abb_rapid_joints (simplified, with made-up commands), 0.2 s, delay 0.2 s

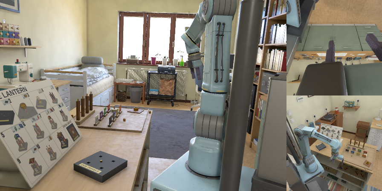R joints 82 -1 31 114 -40 83 -110, 233 -291 288, -24 -13 -96, 65 -76 -5, 72. Torso joints 506. Base. Camera -179 821 413, 54 -82 -19, -83 -56 4
MoveAbsJ [81.6,-1.4,30.5,114.2,-39.8,83.4,-110.1], v10, fine, tool0;
g_MoveTo 72.0;
Set_torso [505.8];
Set_base [0.0,0.0,0.0];

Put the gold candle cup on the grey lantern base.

MoveAbsJ [74.6,5.5,44.9,112.2,-49.9,85.2,-98.9], v300, fine, tool0;
Set_base [0.0,0.1,0.0];
